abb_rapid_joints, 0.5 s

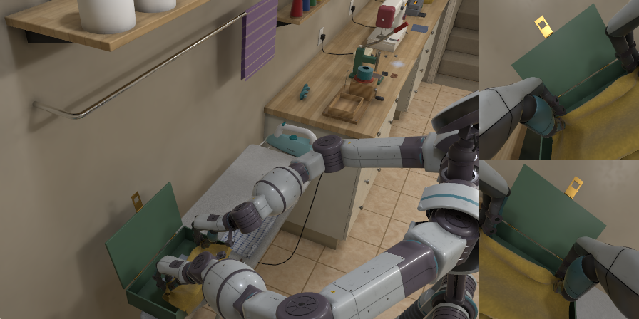R joints 81 4 -90 80 18 -76 84, 768 241 977, 27 0 -96, 96 4 27, 0, tips 20 42 152, 26 62 154, 5 58 153. L joints 104 67 -120 98 28 -30 77, 758 450 975, 26 1 -97, -97 -2 -26, 0, tips 22 -47 153, 35 -62 155, 6 -62 155. Torso joints 553. Base. Camera 93 1224 2210, 38 -71 -59, -88 -48 2
T_ROB_R: MoveAbsJ [80.8,3.5,-89.8,80.4,18.3,-76.5,84.0], vmax, fine, tool0;
T_ROB_R: g_MoveTo 0.0;
T_ROB_R: Set_thumb [20.4,42.4,152.4];
T_ROB_R: Set_index [25.6,62.0,154.3];
T_ROB_R: Set_middle [5.2,58.4,153.5];
T_ROB_L: MoveAbsJ [103.5,67.1,-119.6,98.0,27.8,-29.7,77.0], vmax, fine, tool0;
T_ROB_L: g_MoveTo 0.0;
T_ROB_L: Set_thumb [21.6,-47.1,153.2];
T_ROB_L: Set_index [35.5,-62.3,155.0];
T_ROB_L: Set_middle [6.1,-61.5,154.8];
Set_torso [553.1];
Set_base [0.0,0.0,0.0];

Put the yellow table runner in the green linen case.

T_ROB_R: MoveAbsJ [79.5,1.6,-92.5,72.6,12.4,-69.5,87.3], vmax, fine, tool0;
T_ROB_R: Set_thumb [23.8,64.6,144.8];
T_ROB_R: Set_index [28.8,44.3,146.8];
T_ROB_R: Set_middle [6.3,53.2,150.2];
T_ROB_L: MoveAbsJ [93.7,63.3,-112.5,90.6,13.5,-26.3,88.2], vmax, fine, tool0;
T_ROB_L: g_MoveTo 0.1;
T_ROB_L: Set_thumb [23.8,-72.4,143.0];
T_ROB_L: Set_index [28.8,-45.2,147.2];
T_ROB_L: Set_middle [6.7,-52.0,149.8];
Set_base [-0.1,0.0,0.0];
